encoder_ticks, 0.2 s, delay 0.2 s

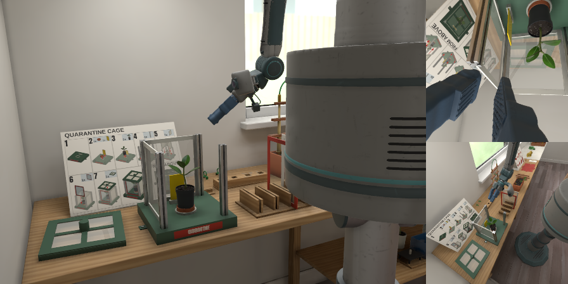R joints -16 62 107 -90 -48 25, 489 321 308, -7 75 -66, -99 2 12, 20. Torso joints 508. Base. Camera -646 294 477, 98 3 -21, 2 -100 -3
1867,2748,3262,1029,1507,2332,20,508,0,0,2048

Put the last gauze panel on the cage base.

1960,2747,3379,1215,1493,2226,20,508,0,0,2048
